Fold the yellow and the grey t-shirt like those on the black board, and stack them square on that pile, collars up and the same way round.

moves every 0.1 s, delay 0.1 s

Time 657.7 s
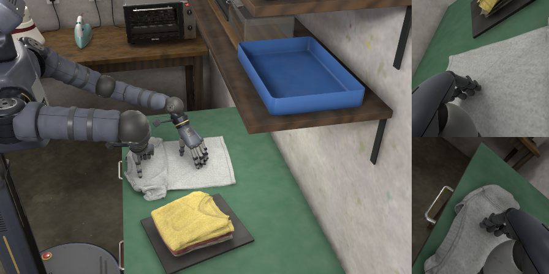C534 R426761582500600501496499600095t515492624i521601625m504602624r487602622l472601604e441662498 L475761592501600499435501576094t516508624i521399625m504399626r487398622l472399604e388704642

Rt502503500 L510500501t499499500
Rm500500501 L510500501
R500503500t502504500 L509501501t499500500m500499499
L509501501
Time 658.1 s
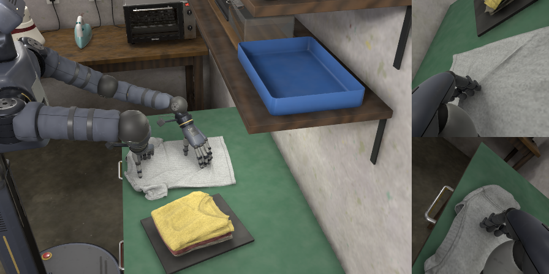C534 R427761582500600501496499600095t515492624i521601625m505602625r487602622l472601604e441661498 L479761592501600499435501576093t515507624i521399625m504399626r487398622l472399604e391703639

Rt501504501m499499501 L509500502
Ri500499500 L508500501m500500501
L507501501
Rt501504502 L506501501
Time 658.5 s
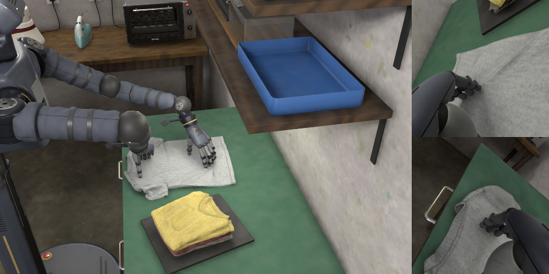C534 R426761582500600502496498600094t515492624i521601625m504601625r487602622l472601604e441662498 L482761593501600499435502576094t515508624i521399625m504398625r487398622l472399604e394701636

L504500501m500501500
hold
Ri500501500
L501501500
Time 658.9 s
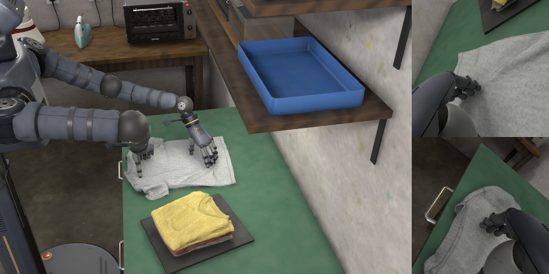C534 R426761582500600502496498600093t515493625i521601625m504601626r487602622l472601604e441662498 L484761593501600499435502576094t515508624i521399625m504399626r487398622l472399604e395701635

Rm499500500
Lt500500501
R500503499
Rm500500499e500502500 L501500500e500501503
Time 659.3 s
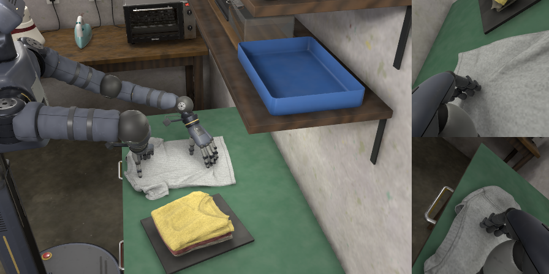C534 R426761582500600501496499600093t515493625i521601625m504601626r487602622l472601604e441661498 L484761593501600499435502576094t515508624i521399625m504399625r487398622l472399604e395701635

Le500503504
Rt501503500e501503498 L500500501e500507505
Re501504497 Lm500499499e499509505
R500502499t501503500e501504497 Lm500499500e500511506
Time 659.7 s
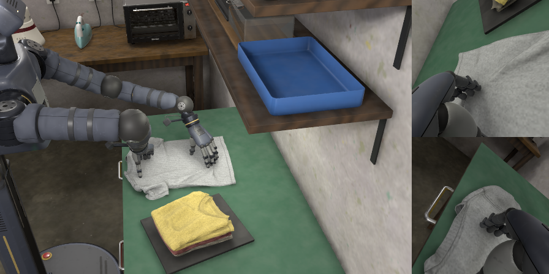C534 R426761582500600501496499600094t515493625i521602625m504601625r487602622l472601604e441661499 L484761593501600499435502576093t515507624i521399625m504399625r487398622l472399604e395702636

Ri500499500m500500501e501503497 Le501512506
Re500503498 Le501513507
Rt501503501e500502498 Le501513506
Re499502499 Le501513506
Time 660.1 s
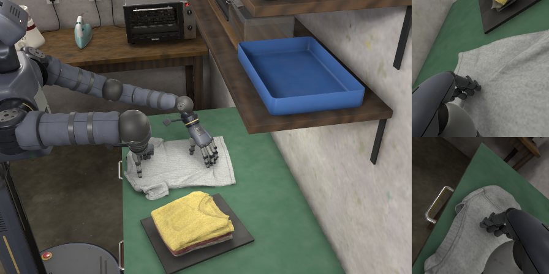C534 R426761582500600501496499600094t515492624i521601625m504602625r487602622l472601604e442662498 L484760593501600499435502576094t515507624i521399625m504398625r487398622l472399604e396707639

Re499501500 Le502513506
Rt501503501e498500501 Le502514505
Re497500501 Le502514504
Re497500501 Le502512504
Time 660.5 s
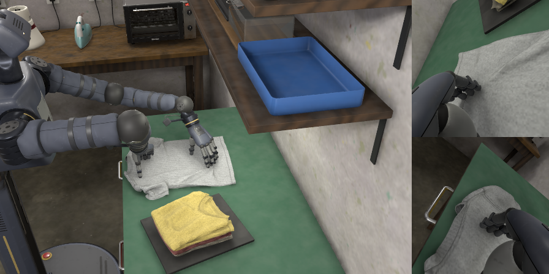C534 R426761582500600502496498600094t515493624i521601625m504601625r487602622l472601604e441661499 L484760593501600499435502576094t515508624i521399625m504398625r487398622l472399604e396713641

R500503499t501503501e497500502 Le502510504
Rm500499500e497500502 Le502509503
Re498501501 L500501500e501508502
Le501506501
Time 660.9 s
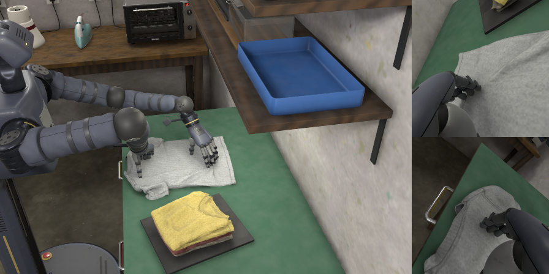C534 R426761582500600502496498600094t515493624i521601625m504601625r487602622l472601604e439660500 L484760593501600499435502576094t515508624i521399625m504398625r487398622l472399604e397718643

R500504499 L501501500
hold
hold
hold
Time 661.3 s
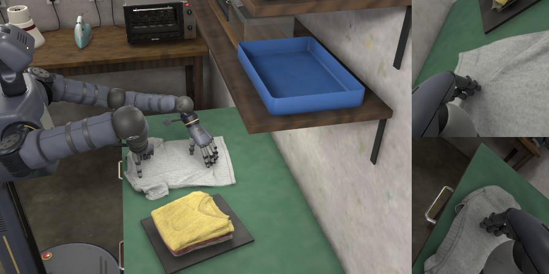C534 R426761582500600501496499600093t515493624i521601625m504601625r487602622l472601604e439659500 L484760593501600499435502576094t515508624i521399625m504398625r487398622l472399604e397720643

L503501500
L506501501
L509501501m500501500
L511501502
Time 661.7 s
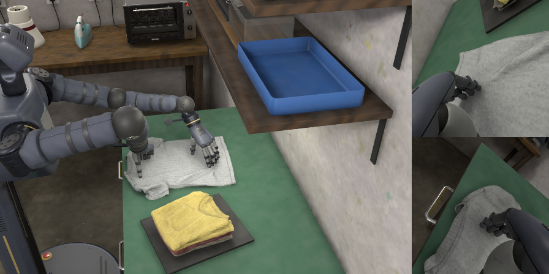C534 R426761582500600501496499600093t515493624i521601625m504601625r487602622l472601604e439659500 L486761593501600499435501576094t515508624i521399625m504399625r487398622l472399604e398719642

L512501502
L512501502500499500500m499499500
L513501502
L513501502500498499500
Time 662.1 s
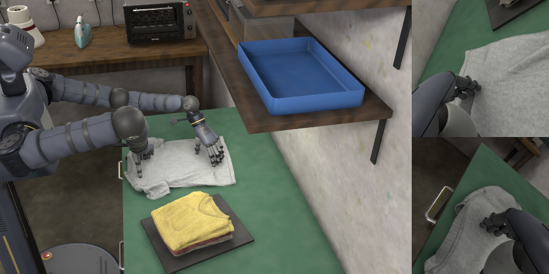C534 R426761582500600501496499600094t515493624i521601625m504601625r487602622l472601604e439659500 L491761594501600498434502576094t515508624i521399625m504399625r487398622l472399604e401717639

Rm500499501 L513501502
Ri500500501 L513501502501498500500
L512501502
Rt502502501 L512501502500498500500
